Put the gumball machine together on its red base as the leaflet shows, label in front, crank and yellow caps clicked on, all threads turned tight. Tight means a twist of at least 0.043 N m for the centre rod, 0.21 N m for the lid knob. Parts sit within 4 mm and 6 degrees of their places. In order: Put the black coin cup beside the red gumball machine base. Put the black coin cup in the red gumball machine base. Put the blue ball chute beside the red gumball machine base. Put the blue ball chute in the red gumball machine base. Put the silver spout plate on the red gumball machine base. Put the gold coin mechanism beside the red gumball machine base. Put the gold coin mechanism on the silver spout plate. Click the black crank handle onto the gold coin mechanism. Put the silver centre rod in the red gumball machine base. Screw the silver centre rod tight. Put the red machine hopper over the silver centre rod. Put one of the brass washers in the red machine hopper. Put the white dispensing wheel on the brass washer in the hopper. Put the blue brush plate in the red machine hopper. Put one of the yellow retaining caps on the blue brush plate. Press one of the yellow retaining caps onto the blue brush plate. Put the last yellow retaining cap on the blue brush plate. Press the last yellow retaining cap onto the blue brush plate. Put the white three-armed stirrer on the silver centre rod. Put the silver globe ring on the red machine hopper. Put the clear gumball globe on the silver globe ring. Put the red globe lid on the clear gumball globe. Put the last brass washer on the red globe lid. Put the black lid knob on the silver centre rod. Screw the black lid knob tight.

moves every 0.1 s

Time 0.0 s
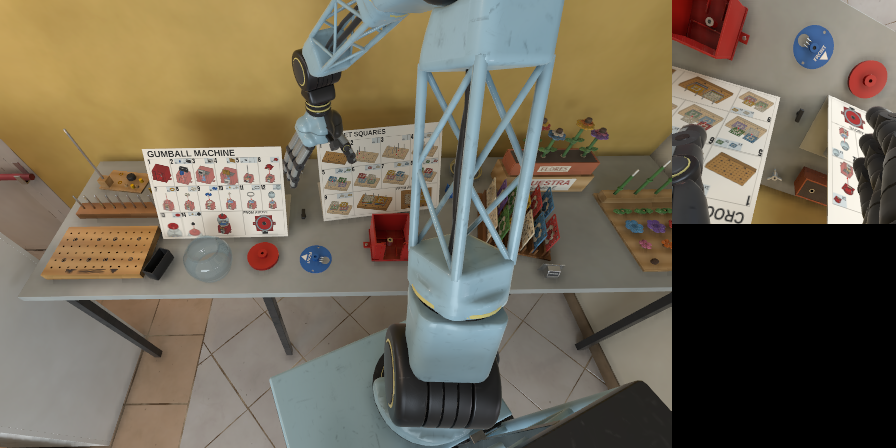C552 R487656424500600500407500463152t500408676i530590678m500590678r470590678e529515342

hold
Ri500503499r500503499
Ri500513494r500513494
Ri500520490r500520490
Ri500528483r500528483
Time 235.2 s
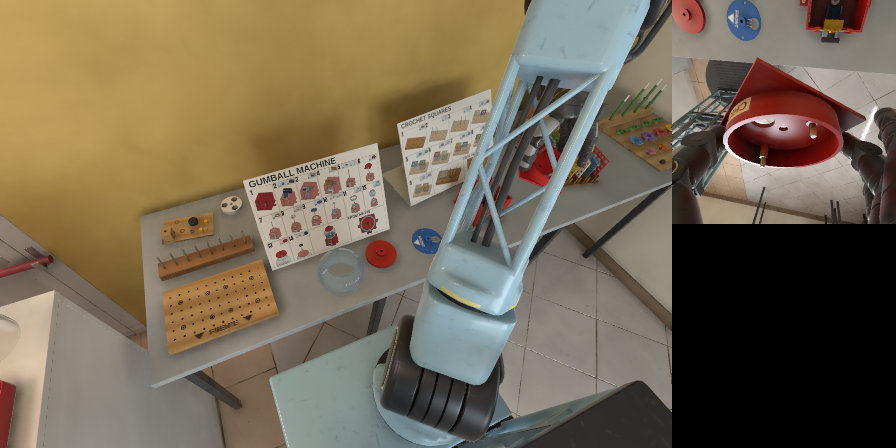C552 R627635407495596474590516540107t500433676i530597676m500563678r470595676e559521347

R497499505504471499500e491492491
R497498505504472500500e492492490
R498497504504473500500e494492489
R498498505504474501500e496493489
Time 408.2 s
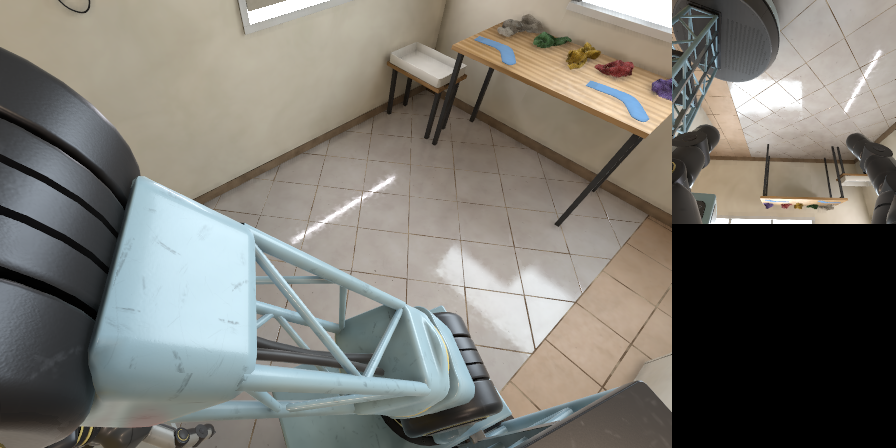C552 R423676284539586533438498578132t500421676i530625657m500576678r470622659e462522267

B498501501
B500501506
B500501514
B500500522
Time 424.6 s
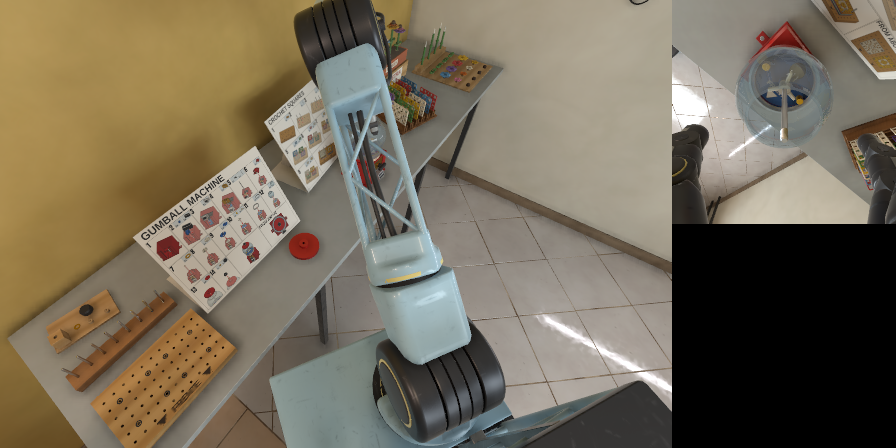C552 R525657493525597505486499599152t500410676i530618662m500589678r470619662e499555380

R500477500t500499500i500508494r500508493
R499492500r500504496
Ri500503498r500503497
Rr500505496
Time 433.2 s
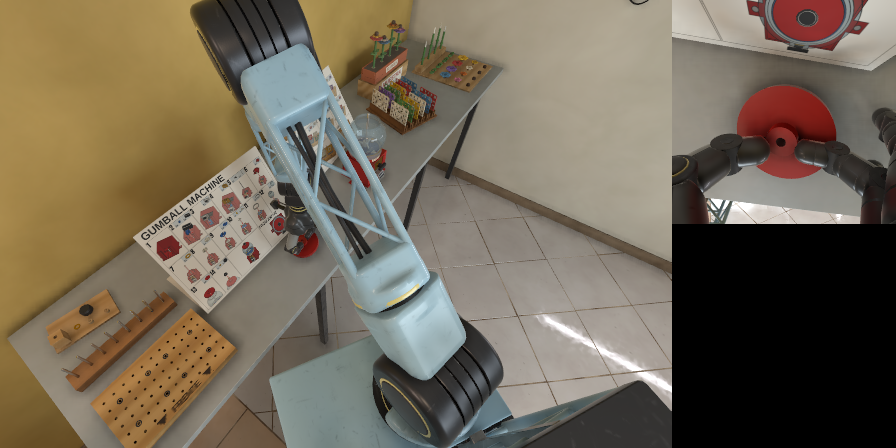C552 R472719405500600500550500586021t500475657i530595676m500519659r470598675e472545358

R507456513t500503499m500496498r500497501
R514451522500499500500m500495498r500497501
R520451531500498500500t500505498m500494497
R524452536500497500500t500505497i500501500m500493496
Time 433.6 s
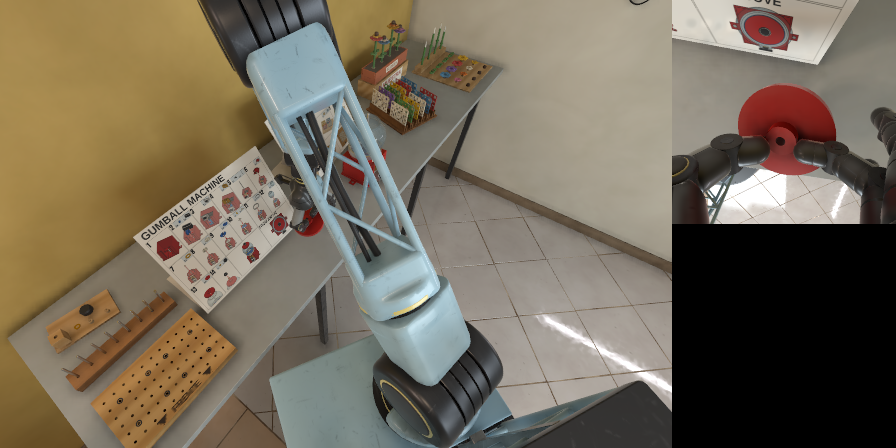C552 R478699414500600501548500587021t500475658i530594676m500519659r470595676e478535350

R525454538499497500500t500506497m500492496
R526456539499497500500t500507496m500490495
R527457540500497500500
R528458540500497500500t500509496m500488495
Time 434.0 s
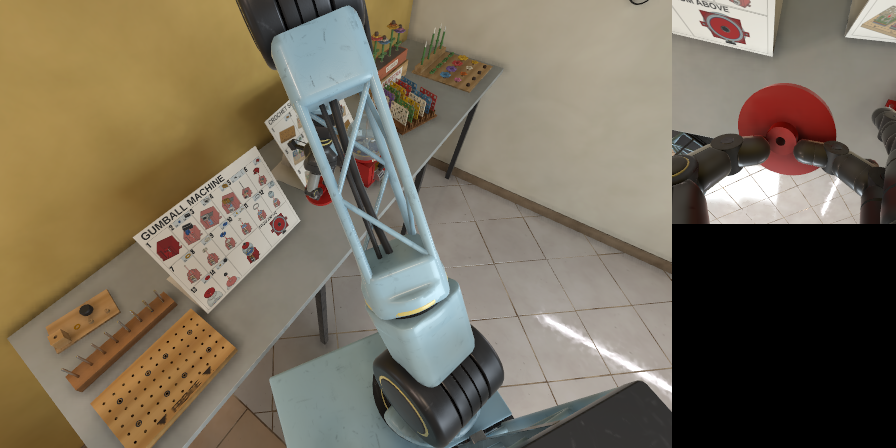C552 R489681430499600500545500589021t500475658i530595676m500519659r470594676e487530349

R527458541500497500500
R527460542500497500500
R528461542501497500500
R530463543501497500500e513504513
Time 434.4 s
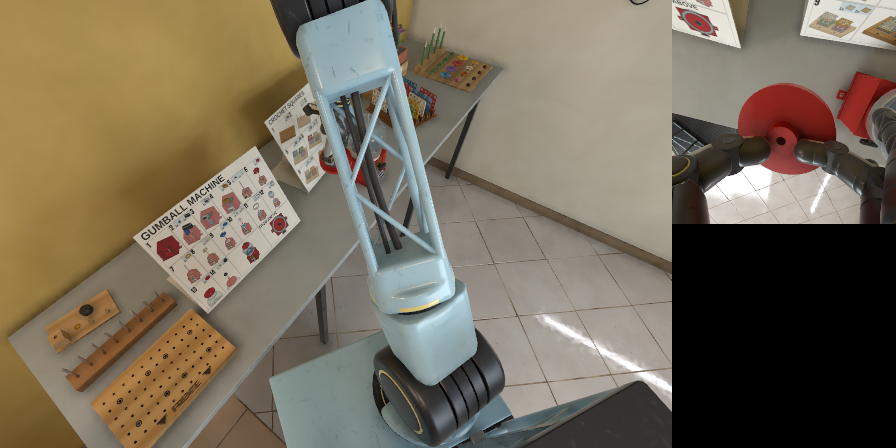C552 R500664447499600500540500591021t500476658i530595676m500519660r470594676e494528352

R532467544500497500500
R532474546500497500500
R532482545
R530491542
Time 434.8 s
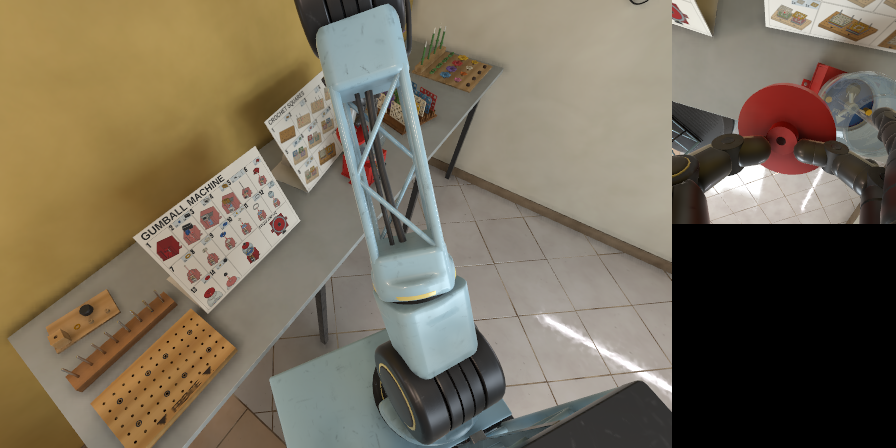C552 R514654466499600500537500593020t500476658i530595676m500519660r470594676e500533361

R524498536
R519503530
R513502520
R506501509
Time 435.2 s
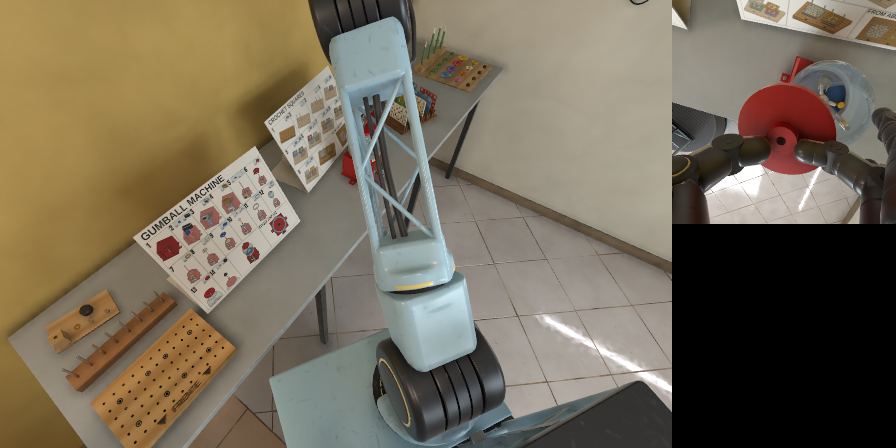C552 R521655476499600500537500593020t500476658i530595676m500519660r470594676e504541370

hold
hold
hold
R501499500499500500500
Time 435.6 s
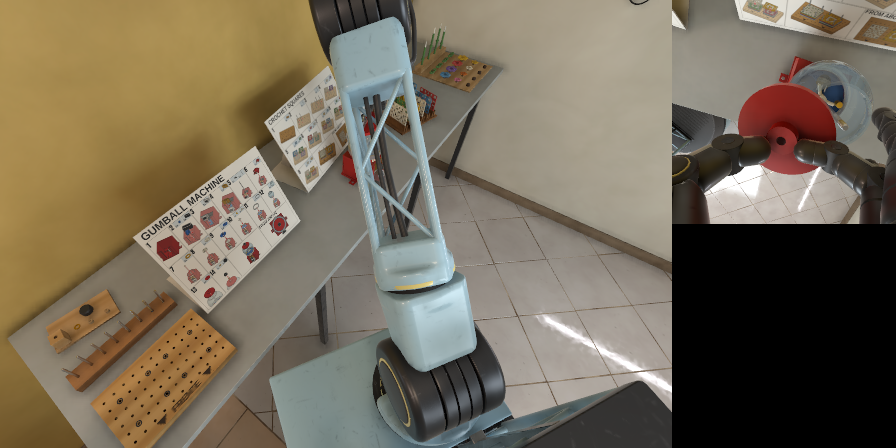C552 R521655476499600500538500593020t500476658i530595676m500519660r470594676e505541371

R501499501497500501500
R500499502495500501500
R500499503494500502500
R501499502493500502500
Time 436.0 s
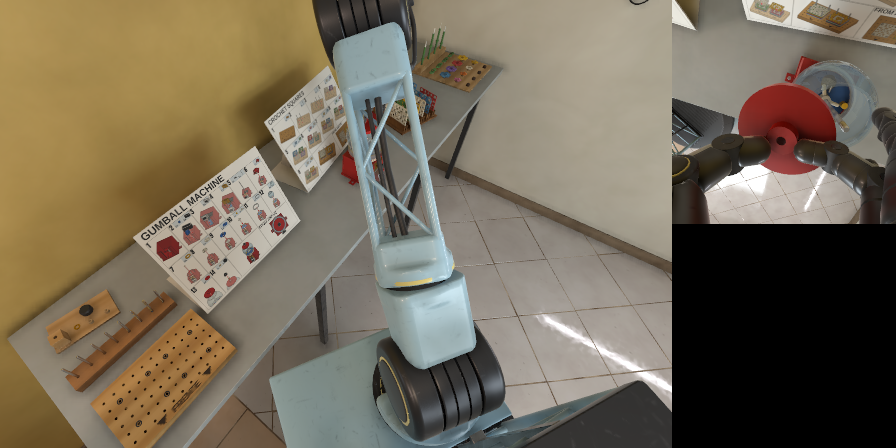C552 R521655477497600493537507592020t500476658i530595676m500519660r470594676e506544374

R502498502492500502500
R501499502492499502500
R500499502493499502500
R500499501494500502500
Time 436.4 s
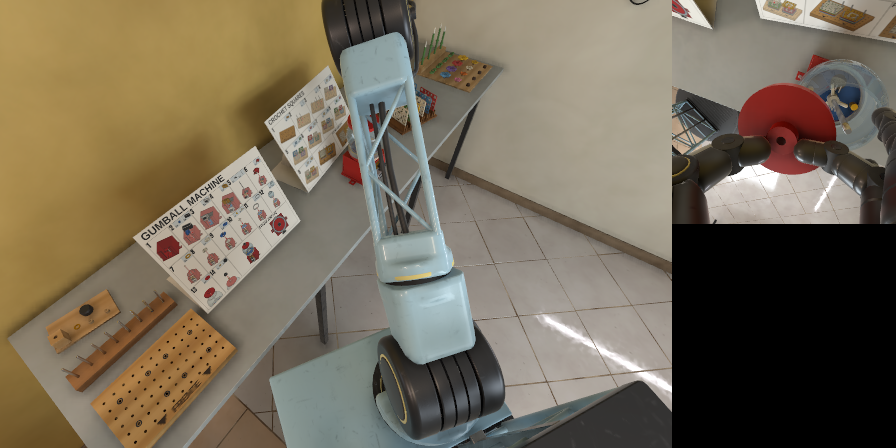C552 R521654477495598483536518591020t500476658i530595676m500519660r470594676e509550379

R500498501495500501500
hold
hold
hold
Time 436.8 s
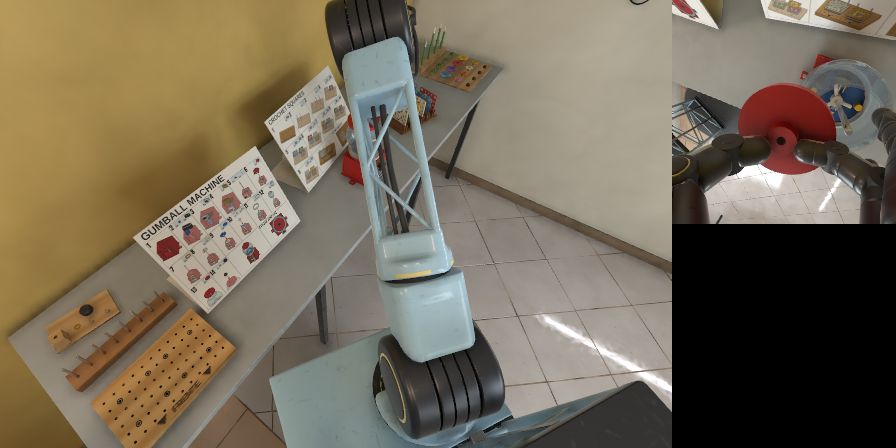C552 R521654478494598479536521591020t500476658i530595676m500519660r470594676e510553382

R503500507
R506502516
R508503521
R508502521
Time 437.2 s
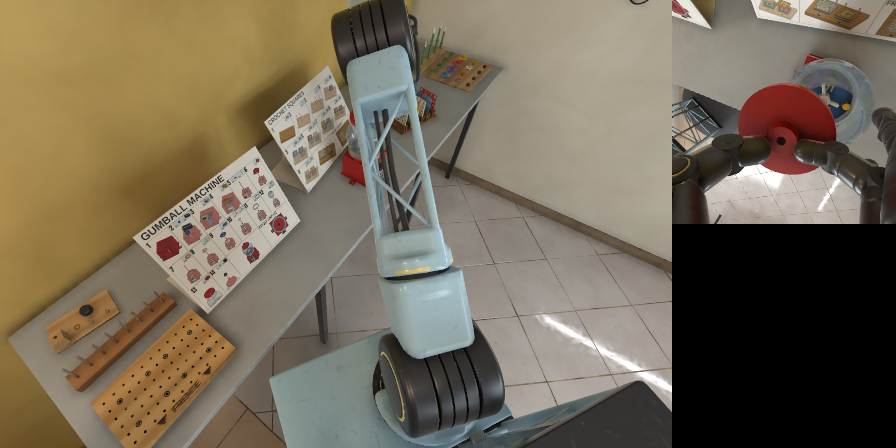C552 R523655484495598479536521591020t500476658i530595676m500519660r470594676e512559386

R507501520
R507502520
R506502518
R505501515
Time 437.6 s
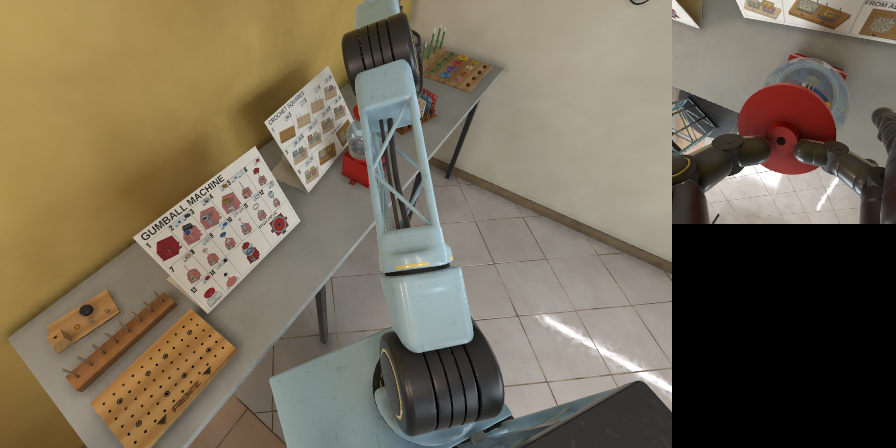C552 R526655492495598479536521591020t500476658i530595676m500519660r470594676e516568392

R503500508
hold
hold
hold
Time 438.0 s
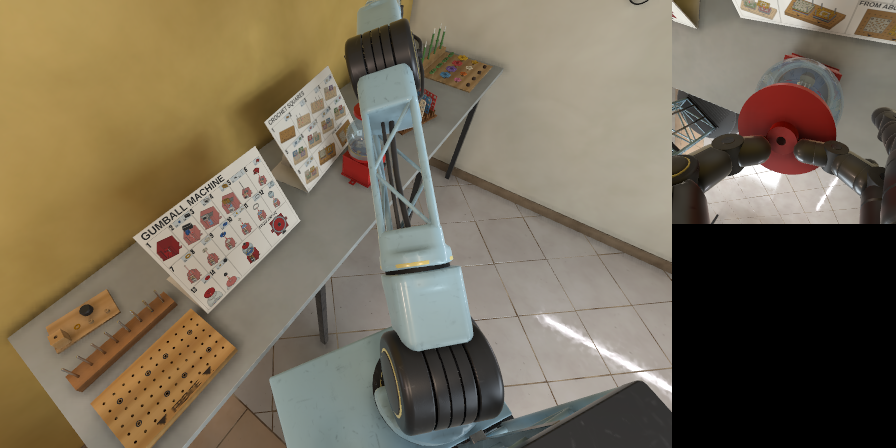C552 R527656493494598479536521591020t500476658i530595676m500519660r470594676e517571394

R499504500
R500509500
R500510500
R500508500
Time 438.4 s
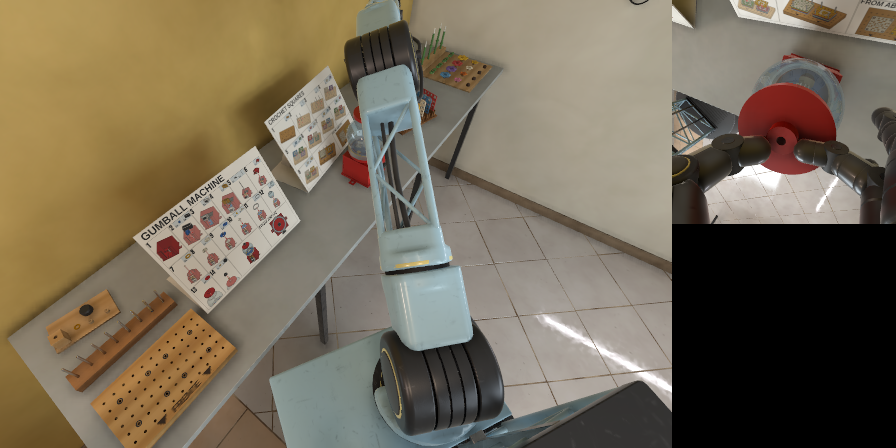C552 R527659493494598479536521591020t500476658i530595676m500519660r470594676e517572394

hold
hold
hold
hold
R500505500
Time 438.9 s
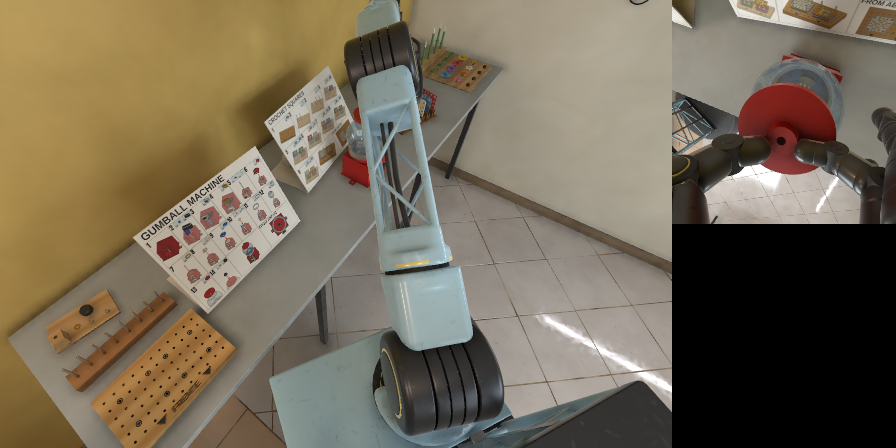C552 R527660493494598479536521591020t500476658i530595676m500519660r470594676e517572394

R500509500
R500510500
R500507500
R500504499
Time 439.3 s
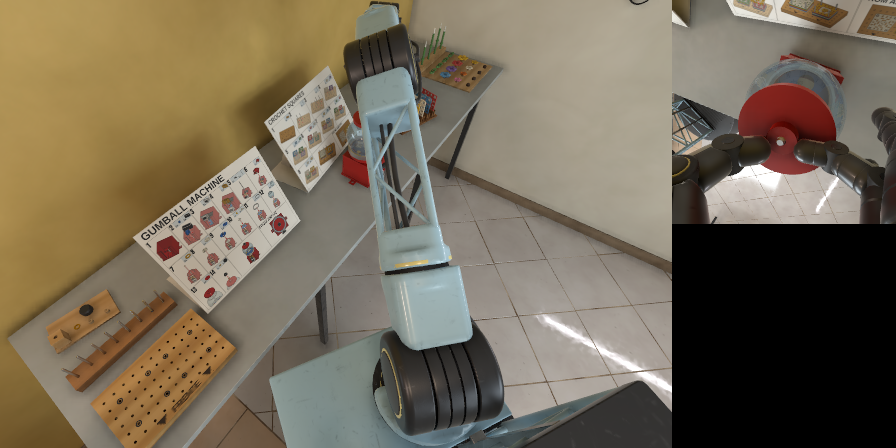C552 R527664493494598479536521591020t500476658i530595676m500519660r470594676e517573395

hold
hold
hold
R500504500
R500508500
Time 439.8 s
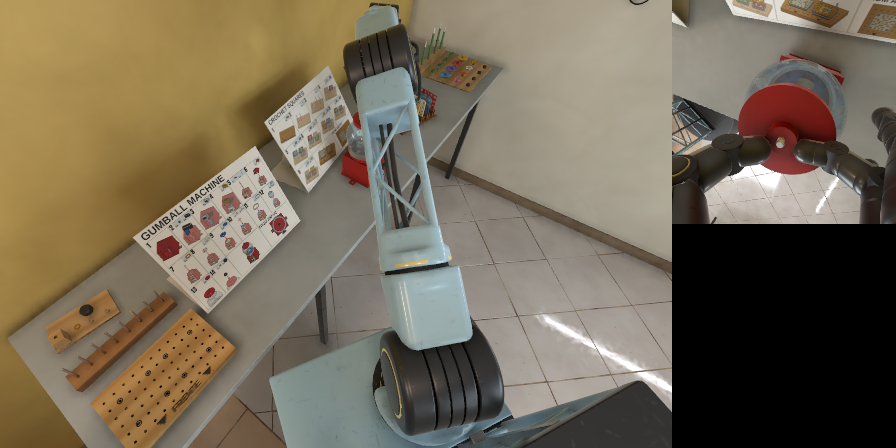C552 R527665493494598479536521591020t500476658i530595676m500519660r470594676e517573395

R500507500
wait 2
Rt500504498m500494498
R500498500t500499500m500499500
R500495500m500501500
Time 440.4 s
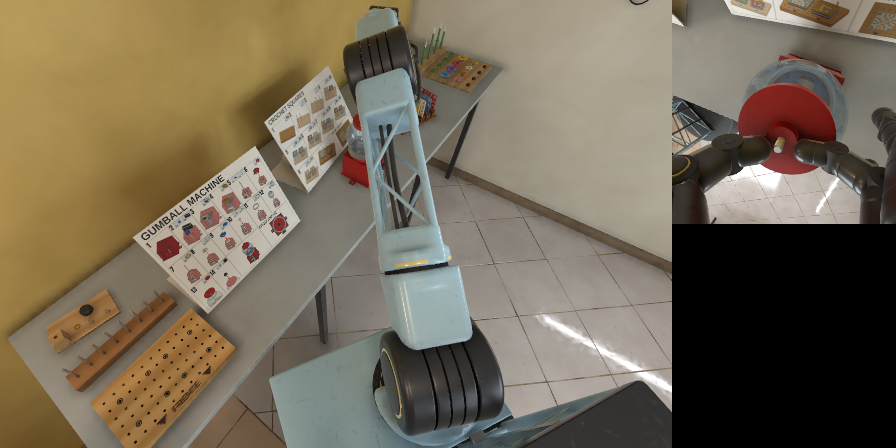C552 R527666493494598479536521591021t500475658i530595676m500519660r470594676e517574395

R500491500t500499500
R500485499t500499500m500502500
R501480499t500497500i500512494m500505500r500513494
R501476499t500494500i500517491m500508500r500520489
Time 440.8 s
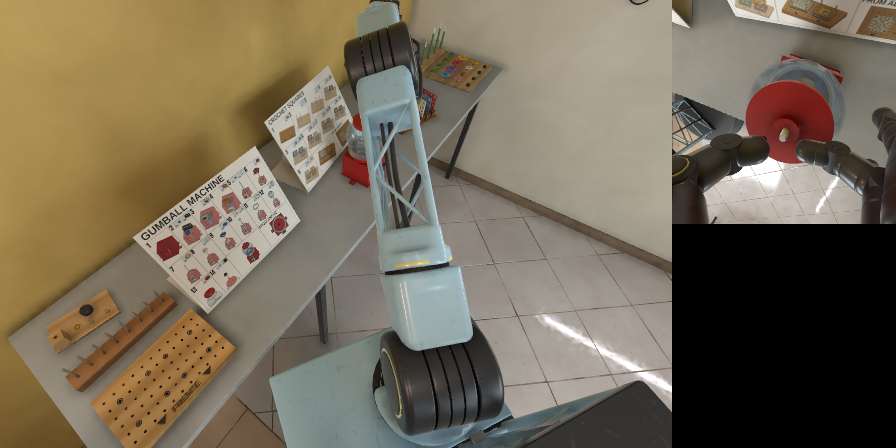C552 R527660493494598480536521591024t500474658i530597675m500521660r470597675e517572394

R500475500i500517490m500507500r500523486
R500483500i500515489r500517488
R500493500i500513490r500511491
Ri500510492
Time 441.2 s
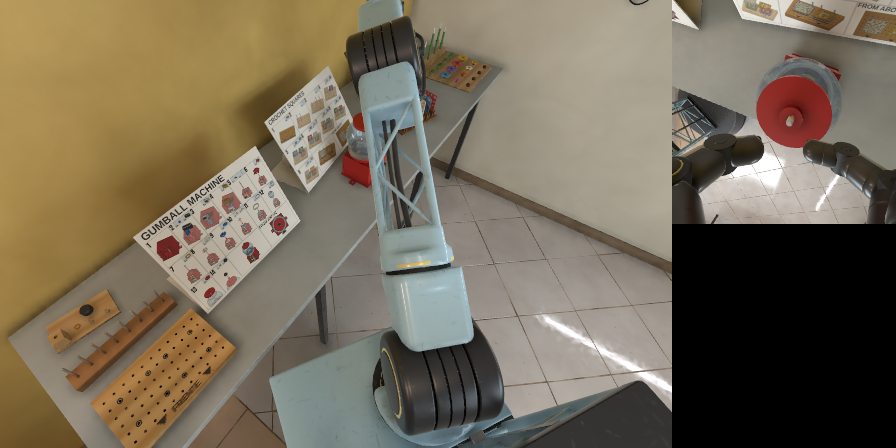C552 R527653493494598480536521591036t500469658i530618662m500528660r470621660e518570393

Ri500506495r500504497
Ri500503497r500505496
Rr500503497
R493498494t500505500m500496500e491494496
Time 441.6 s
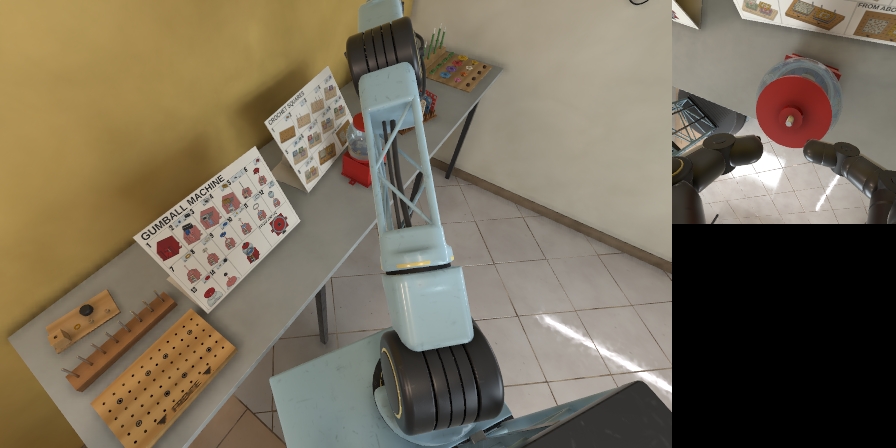C552 R527654493494598479536521591036t500469658i530624657m500528660r470624657e518570393

R482494483t500506500m500495500
R469489471500500500500m500495500
R459487461t500504500m500495500
R453489457m500495500
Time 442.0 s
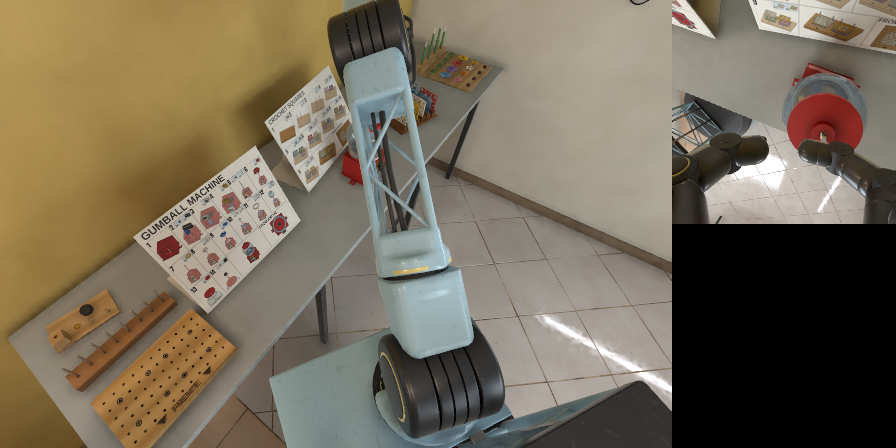C552 R516650483494598480536521591026t500474658i530624657m500523660r470621661e509557385

R449491455t500503500m500496500r500504496
R447493455499499500500t500503500
R447495456500497500500t500504499e472470464
R446496457501494500500t500502498i500498502m500495498r500503497e473473463
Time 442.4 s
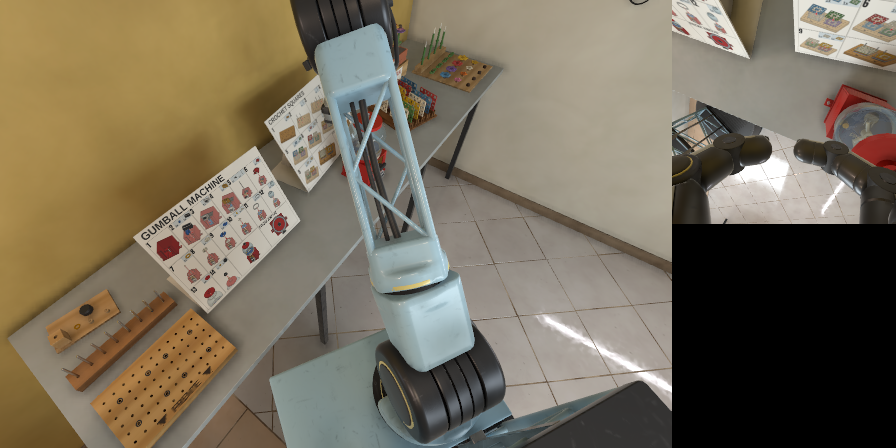C552 R494648465494598480535521591019t500477658i530624657m500519660r470620661e497542369

R444497457502491501500t500500499i500501500m500499500r500504496e478474463
R445497457502489502500t500500499i500501500m500498499e482477464
R446497457502488502500t500501501m500502501r500503497
R444498457503488501500
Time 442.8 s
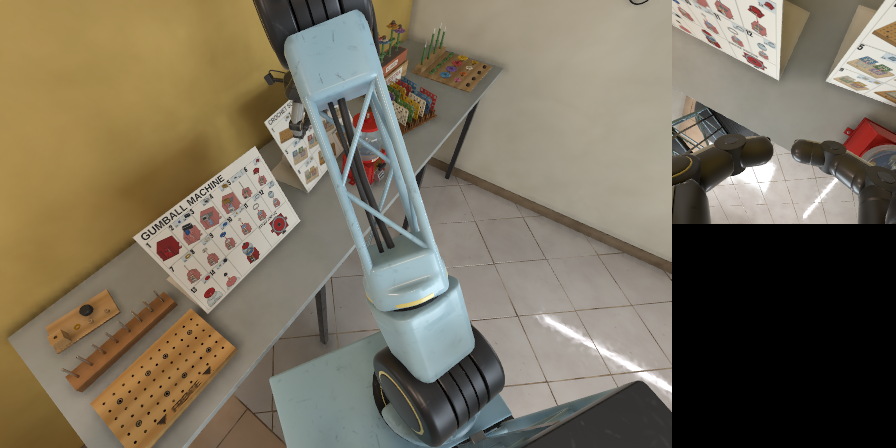C552 R472647447495598483521518596016t500478657i530625657m500517659r470619662e489532354

R444499457503488501500r500503497
R445499458503488501500r500506494
R445499459502488501500
R444500458503488501500
